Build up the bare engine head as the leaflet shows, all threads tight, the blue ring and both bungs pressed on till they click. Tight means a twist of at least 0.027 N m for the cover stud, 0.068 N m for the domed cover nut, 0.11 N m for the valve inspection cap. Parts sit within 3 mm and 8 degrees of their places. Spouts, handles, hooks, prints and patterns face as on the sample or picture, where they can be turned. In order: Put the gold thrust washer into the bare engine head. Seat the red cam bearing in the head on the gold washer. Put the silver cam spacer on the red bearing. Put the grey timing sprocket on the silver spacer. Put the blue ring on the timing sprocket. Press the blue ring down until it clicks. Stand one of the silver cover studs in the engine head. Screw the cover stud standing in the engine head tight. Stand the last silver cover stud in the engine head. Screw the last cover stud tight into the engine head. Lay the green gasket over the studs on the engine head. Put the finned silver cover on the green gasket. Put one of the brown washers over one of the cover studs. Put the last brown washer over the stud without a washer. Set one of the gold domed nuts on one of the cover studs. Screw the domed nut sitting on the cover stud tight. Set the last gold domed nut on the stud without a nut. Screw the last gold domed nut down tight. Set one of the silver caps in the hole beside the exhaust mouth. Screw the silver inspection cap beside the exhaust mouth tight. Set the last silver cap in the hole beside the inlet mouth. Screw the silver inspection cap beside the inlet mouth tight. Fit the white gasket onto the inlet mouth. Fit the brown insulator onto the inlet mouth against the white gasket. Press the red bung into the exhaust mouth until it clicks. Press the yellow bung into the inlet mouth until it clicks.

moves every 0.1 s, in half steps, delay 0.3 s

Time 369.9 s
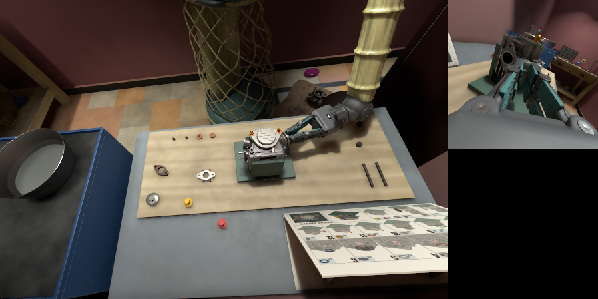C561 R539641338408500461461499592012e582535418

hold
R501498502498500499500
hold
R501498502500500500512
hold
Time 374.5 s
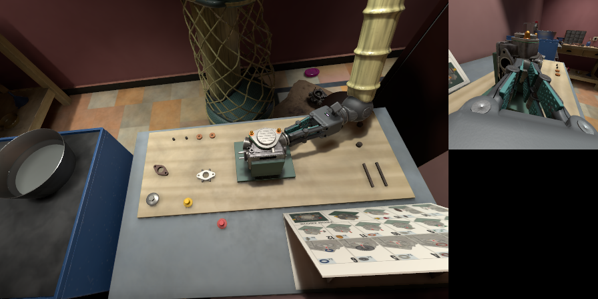C561 R538641338408500461463531588012e582535417

R499498502472500488500
hold
hold
R499498502502500501512
hold
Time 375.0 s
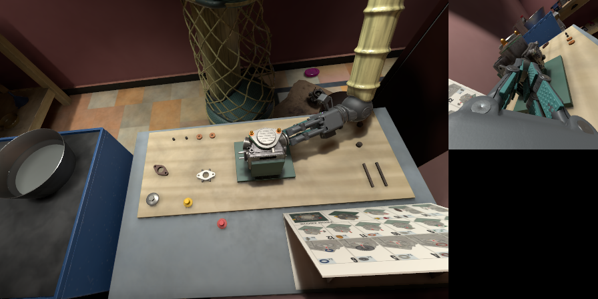C561 R538641338408500461478583551012e585537421

hold
R502500501
hold
R500500500515500506500
R500500500537500517500
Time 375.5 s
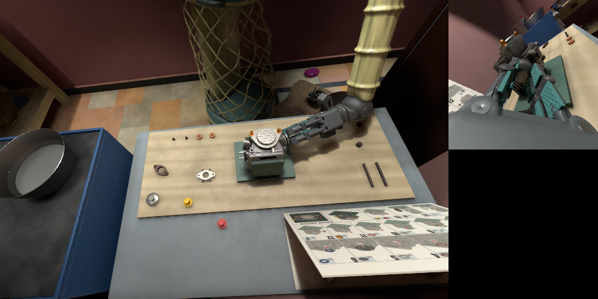C561 R538641339408500461478583551024e585537421

R500498500563500527500e479488467
R500500500585502536500
R498498499598500542500
R498500501602500543500e466486454
R499498502602500543500
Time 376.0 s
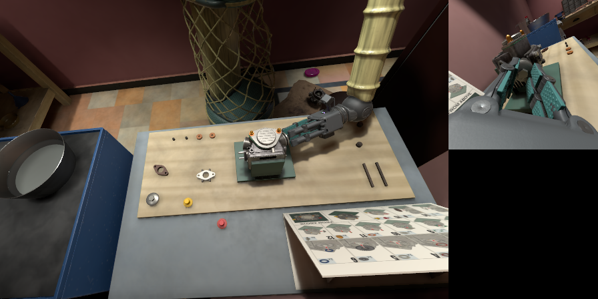C561 R539641339408500461470564571024e582535418

R500500500598500542500
R500500500598500542500e469492464
R500500500598500542500
R498498499587500536500
R498500499567500528500
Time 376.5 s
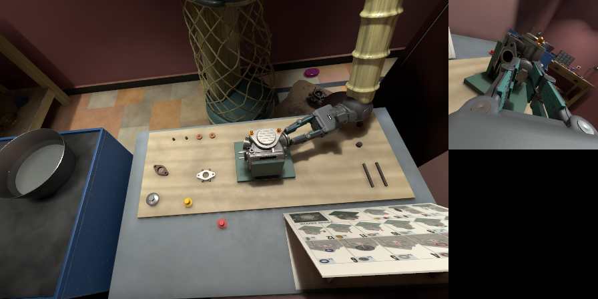C561 R539641339408500461463468587024e574531407

R500500500542500519500e484500483
R501500502521500508500
hold
hold
hold
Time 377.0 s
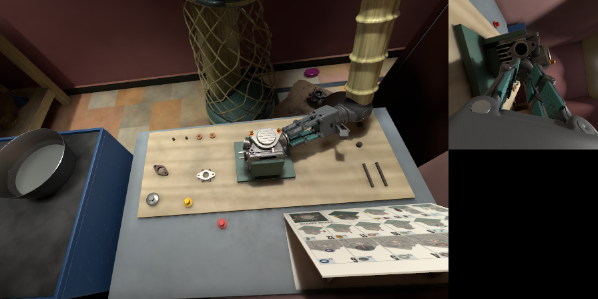C561 R538641338408500461482412543024e568530400

R500500500498500499485
hold
hold
R500498500500500500495
hold
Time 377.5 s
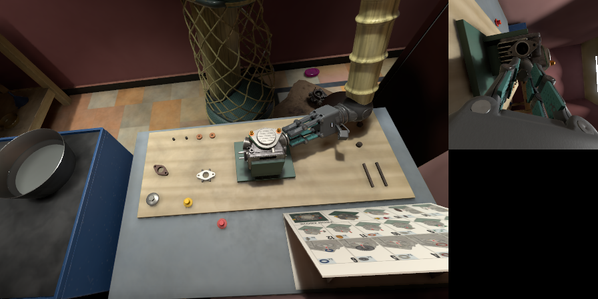C561 R539641338408500461482410541021e567529400

hold
R500498500489500497500
R500498500469500486500
R500498500442500477500
R500500500418500467500e522508523
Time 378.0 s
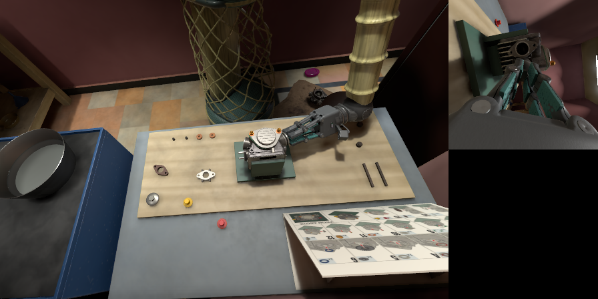C561 R538641338408500461482411541012e567529400

R500498500405500461500
R500498500401500460500
R499498502399500460500e532510539
R499498502401500460500
R500498500400500458500
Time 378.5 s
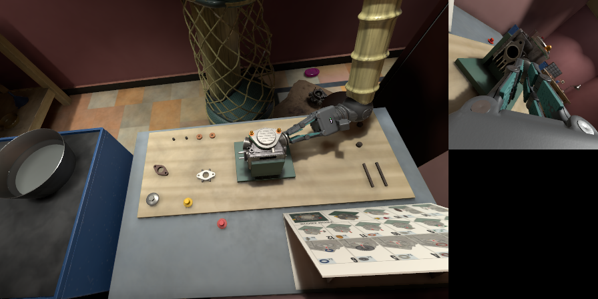C561 R538641338408500461465455582012e572530405

R499498502399500460500e532520541
R499500502399500460500
R499500502399500460500
R499498502401500460500e523520534
R500498500420500468500e503502505
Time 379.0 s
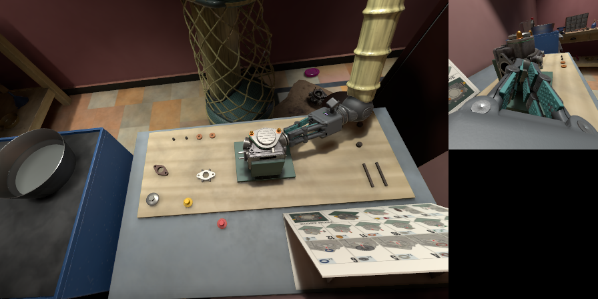C561 R538641338408500461467552579012e581534416

R499498502444500477500e490492485
R499498502470500487500
hold
hold
R500498500500500500512
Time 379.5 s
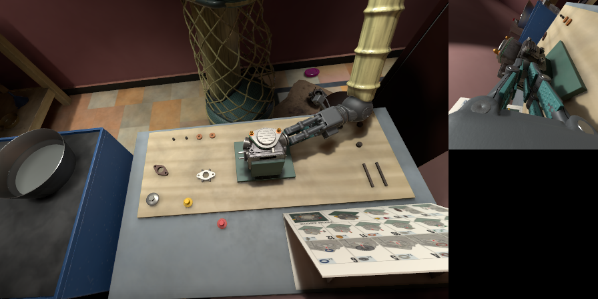C561 R538641338408500461493598516012e584536421

hold
hold
hold
hold
R499500502513500506500
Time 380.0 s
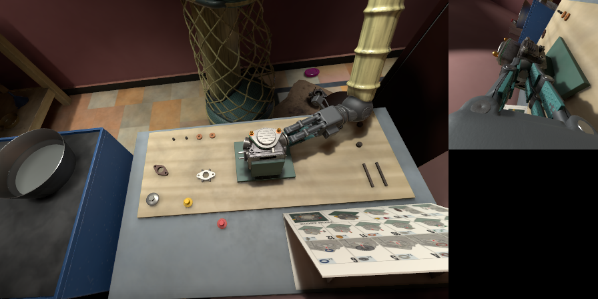C561 R538641338408500461495599512025e584536420

R499500502531500514500
R500500500557500525500e479486471
R500500500580500534500
R498500499591500538500
R499500502594500541500e470484462
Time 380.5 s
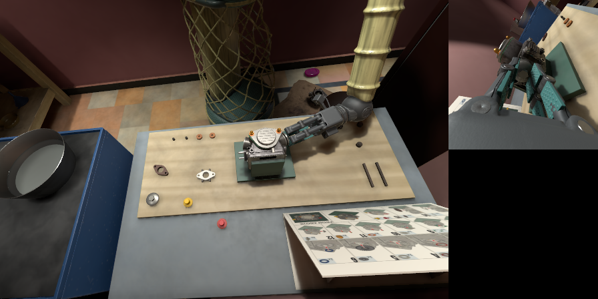C561 R538641338408500461488595528024e583536419

R499498502596500541500
R500500500596500541500e469488464
R498500499596500541500
R500500500596500541500e469490466
R500498500596500541500
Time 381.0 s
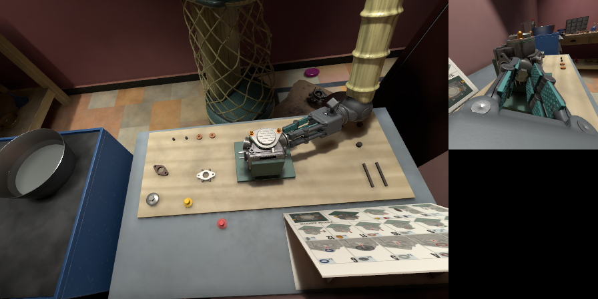C561 R538641339408500461463531587024e576532409

R500498500594502541500
R500500500594502541500e470500468
R500500500596500541500
R498500501597500539500
R499500502597500539500e474496476
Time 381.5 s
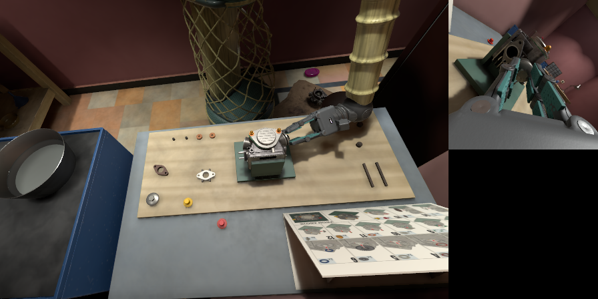C561 R539641338408500461470439573024e568530400

R499498502583500535500
R498500499563500527500
R500500500539500518500
R502498501515500506500
hold
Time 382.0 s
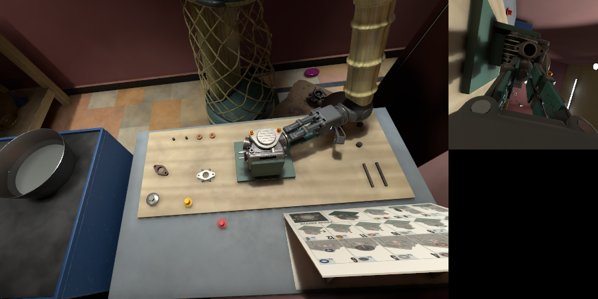C561 R538641338408500461500400500024e561529393

R499500502500500500500
hold
hold
R500498500
hold
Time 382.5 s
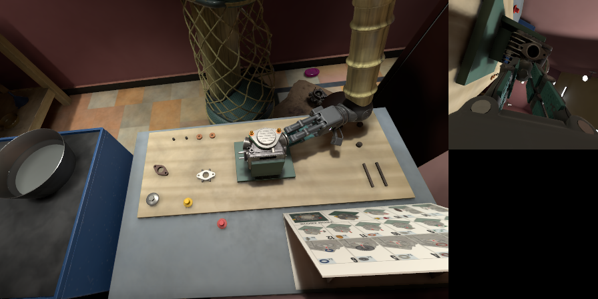C561 R538641338408500461505401488024e560529393

R500498500
Re493500494
hold
hold
R500500500500500500485
hold
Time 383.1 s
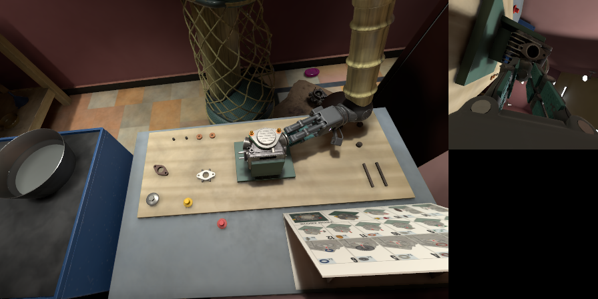C561 R538641338408500461505401488024e559529392

hold
hold
R500498500500500500495
R500498500487500494500
R500498500467500486500
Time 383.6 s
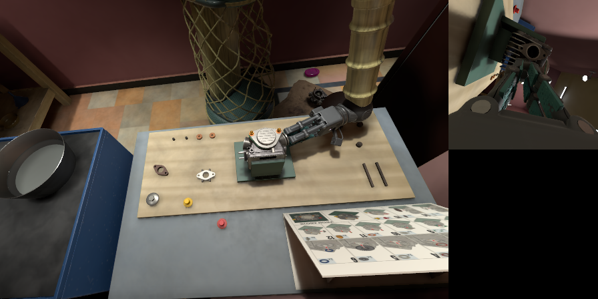C561 R538641338408500461505401488013e559529392

R500498500440500476500
R500498500418500467500e518498518
R500498500407500462500
R500498500401500460500
R500498500401500460500e527504527
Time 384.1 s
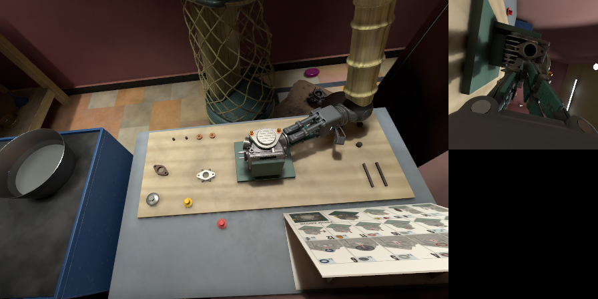C561 R538641338408500462494401512012e561529394

R500498500401500460500
R500498500401500460500e527504529
R500498500401500460500
R500498500401500460500
R500498500401500460500e533512537
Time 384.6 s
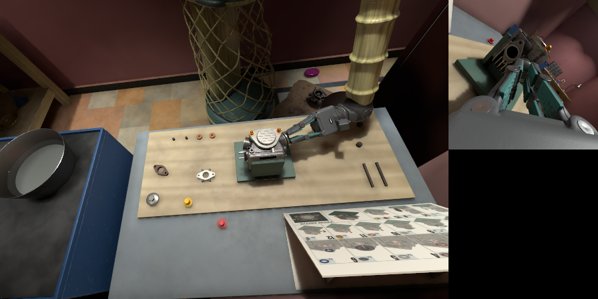C561 R538641338408501462465456583012e568529400

R500498500401500460500
R500498500401500460500e530518534
R500498500403500461500
R500498500401500460500
R500498500401500460500e530520540
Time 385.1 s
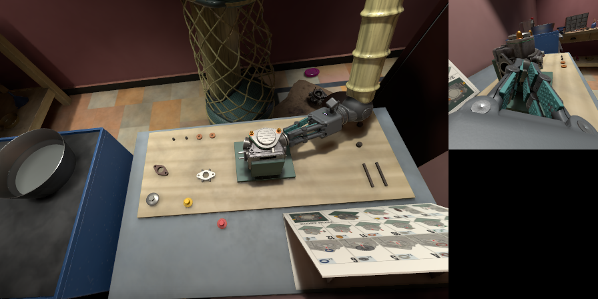C561 R538641338408501461467552579012e576531410

R500498500401500460500
R500498500414500466500e516514524
R500498500435500474500e500502500
R500498500461500484500
R500498500483500495500
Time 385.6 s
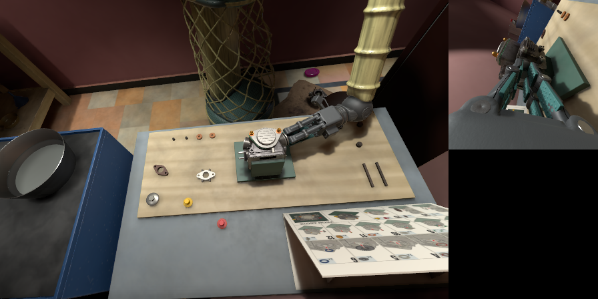C561 R538641338408501461500600503012e584536420

hold
hold
R500498500500500500512
hold
hold
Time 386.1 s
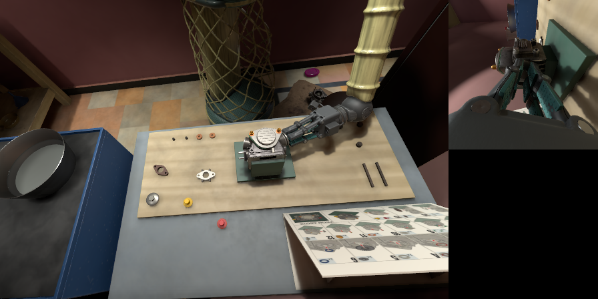C561 R538641338408500461513595470012e585537421

hold
hold
hold
hold
hold
R499500502505500504500
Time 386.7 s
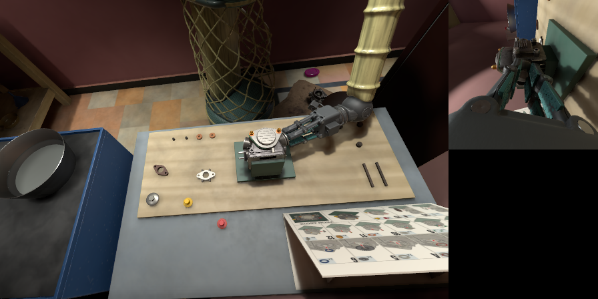C561 R538641338408500461513595470024e585537421

R499500502522500511500
R500500500543500517500e484488476
R500498500569500529500
R498498499587500536500e470478460
R500500500595500539500
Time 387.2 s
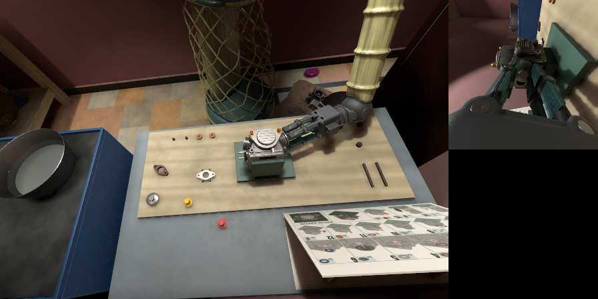C561 R538641338408500461507598481024e584537420

R500500500596500541500
R500500500596500541500e470490462
R500498500594500541500
R498498499594500541500e467488463
R499500502596500541500
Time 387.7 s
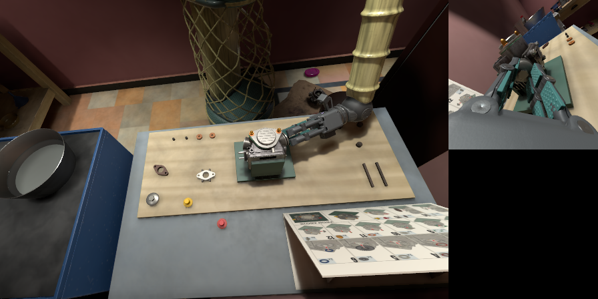C561 R538641338408500461475576559024e577532411

R500500500596500541500
R500500500594500541500e470496468
R498500501594500541500
R498500501597500539500
R500498500596500541500e473498473
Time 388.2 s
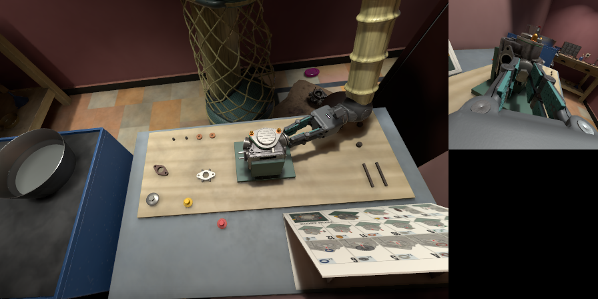C561 R538641338408500461461489591024e569530402

R500498500590500539500
R500500500574500531500
R500500500552500522500
R501498502526500512500
hold
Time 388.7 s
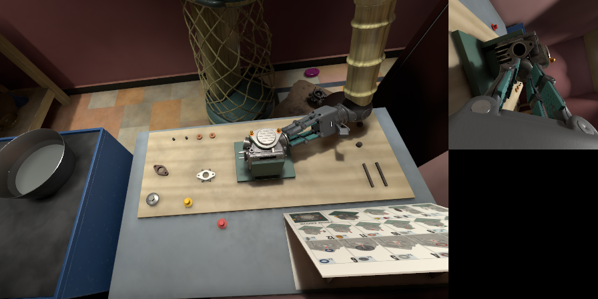C561 R538641338408500461481413545024e562529394

R500500500
hold
hold
R499498502500500500485
hold
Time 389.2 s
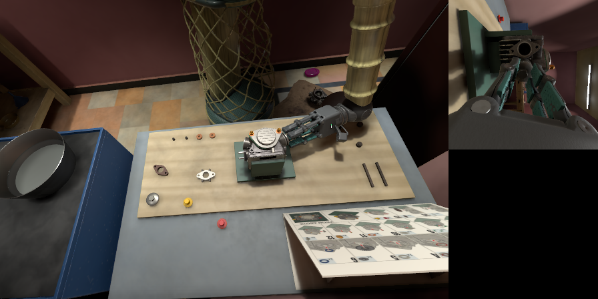C561 R538641338408500461487405530024e560529393

hold
R500498500500500500495
Re493500494
hold
hold
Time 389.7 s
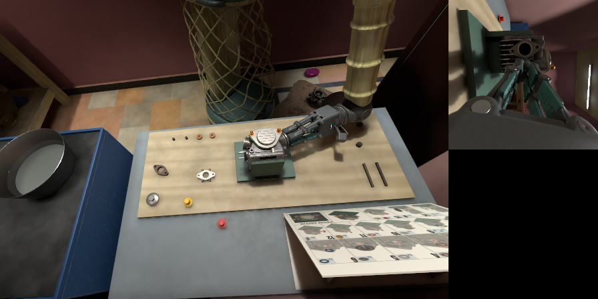C561 R538641338408500461487405530013e560529393

R500498500487500496500
R502498501469500486500
R502498501444500477500
R502498501422500468500e520502518
R502498501409500462500
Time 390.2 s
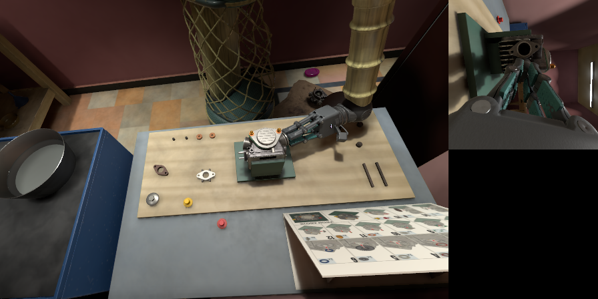C561 R538641338408500461485408536012e560529393

R500498500405500461500e524502524
R500498500405500461500
R500498500405500461500e527506527
R502498501405500461500
R502498501407500462500e529510529
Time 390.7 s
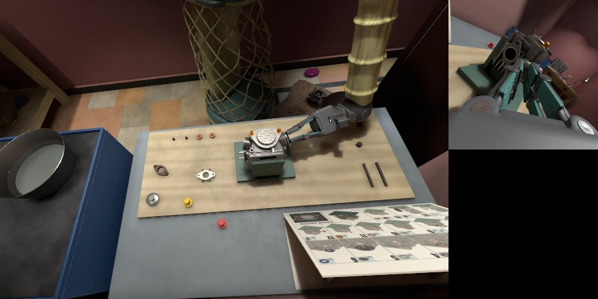C561 R538641338408500461463467587012e565529398

R502498501405500461500
R500498500405500461500e530510534
R500498500405500461500
R500498500407500462500e529512536
R502498501407500462500
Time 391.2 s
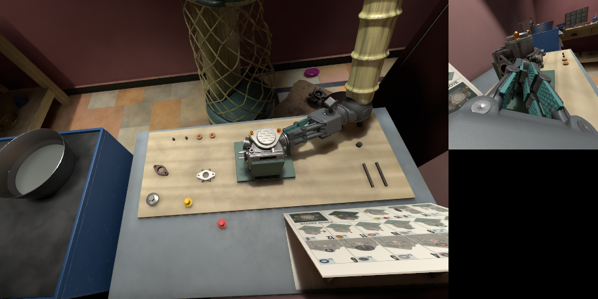C561 R538641338408500461469558575012e573531406

R502498501405500461500e530520538
R502498501405500461500
R500498500405500461500e528518540
R500498500418500467500e515512521
R500498500437500475500e500500500
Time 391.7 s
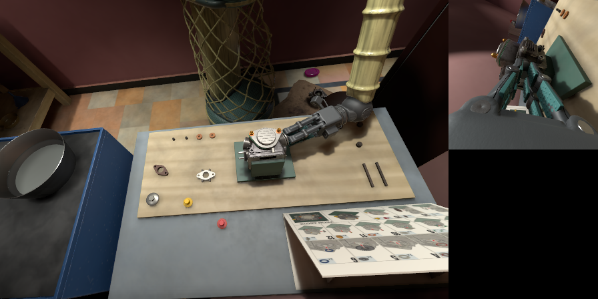C561 R538641338408500461501600499012e581534415

R500498500461500484500
hold
hold
R502498501499500502512
hold
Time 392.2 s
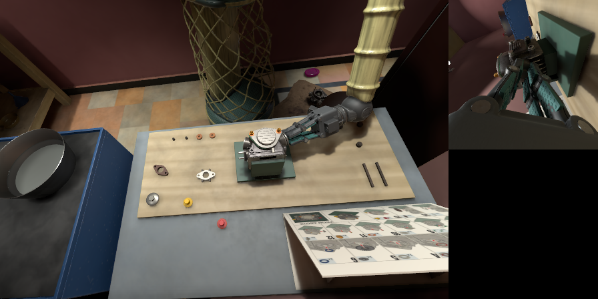C561 R538641338408501461523580445012e584536420

hold
hold
hold
R498500501513500506500
R499500502531500514500e487490481
R500500500556500523500
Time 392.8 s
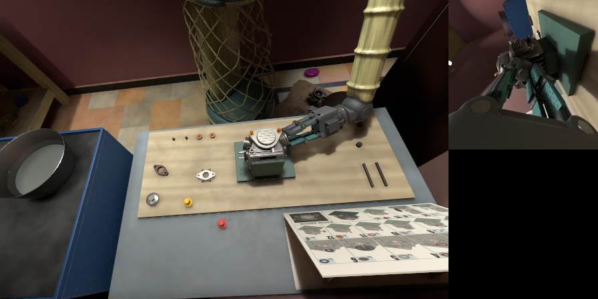C561 R538641338408500461523580445024e584536420

R498500499580500532500
R500498500593500538500e470482460
R500498500594500541500
R500500500594500541500e468486461
R500500500596500541500
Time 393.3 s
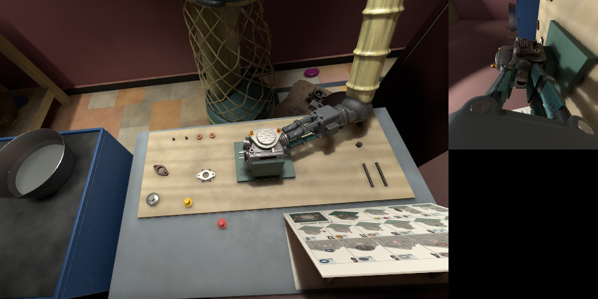C561 R538641338408500461508598482024e580534415

R500498500596500541500
R499498502596500541500e470492466
R499500502594500541500
R498500499596500541500e470496468
R498500499596500541500
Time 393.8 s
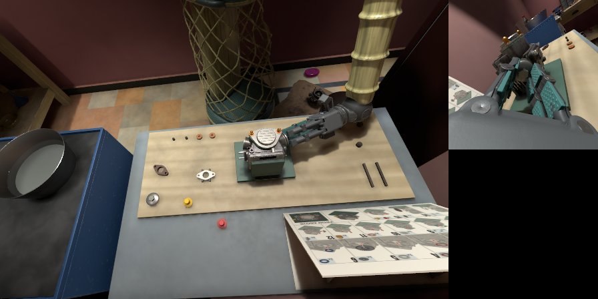C561 R538641338408500461473571565024e572530405

R500498500594500541500e471498471
R499500502594500541500
R499500502594500541500
R500500500583500535500e477500479
R500498500565502528500
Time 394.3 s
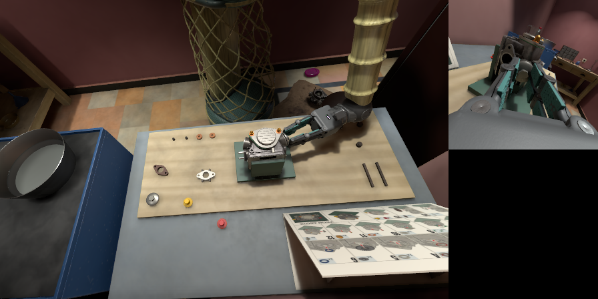C561 R538641338408500461462481590024e564529397

R500500500539500516500
R499500502515500506500
hold
R500498500500500500500
hold
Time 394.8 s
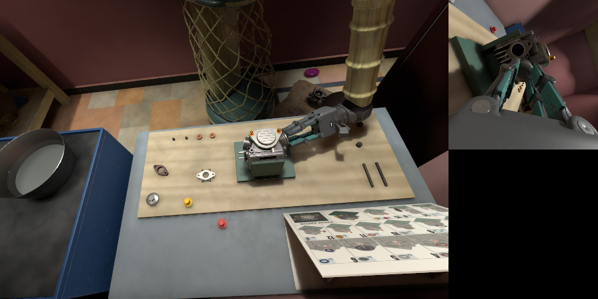C561 R538641338408500461476421556024e559529392

R500500500500500500484
hold
hold
hold
hold
